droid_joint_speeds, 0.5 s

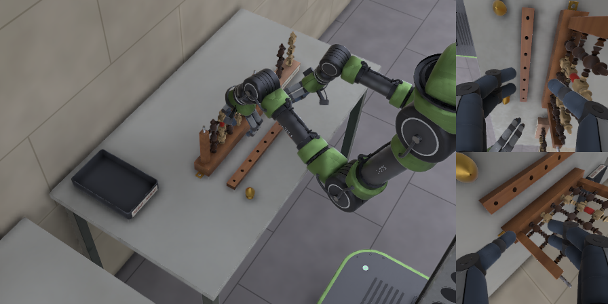R joints -3 -1 98 -7 -76 -62, 576 -144 122, 55 51 -66, 7 76 65, 42, tips 0 -30 145, 12 29 146, -12 29 146. L joints -16 15 95 -6 -71 -162, 603 69 193, -1 -11 -99, 100 1 -1, 42, tips 0 30 145, 12 -29 147, -12 -29 146. Torso joints 742. Base. Camera 9 1022 1481, 35 -52 -78, -83 -56 0

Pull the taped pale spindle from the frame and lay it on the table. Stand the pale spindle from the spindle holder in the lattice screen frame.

[0.06, 0.06, 0.23, 0.16, -0.77, 1.93, 0.67, 0.000, 0.000, 0.000, 0.000, 0.000, 0.000, 0.000, 0.000, 0.000, 0.02, 0.35, -0.42, 0.04, 0.10, 0.00, 0.66, 0.000, 0.000, 0.000, 0.000, 0.000, 0.000, 0.000, 0.000, 0.000, 0.000, 0.000, 0.000, 0.000]
